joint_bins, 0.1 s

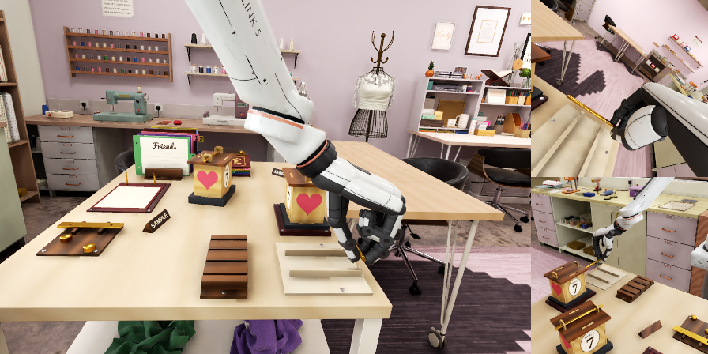R joints 36 21 115 -81 42 98, 466 -435 913, 0 -14 -99, 1 -99 14, 2, tips 22 55 176, 34 78 178, 9 78 177, -14 60 79, -31 60 72. Torso joints 505. Base. Camera 14 -219 1194, 95 -8 -31, -6 -100 5

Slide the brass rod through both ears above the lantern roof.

119 125 133 108 141 144 0 128 128 128 128 128 128 128 128 128 128 128 128 128 128 128 128 128 128 128
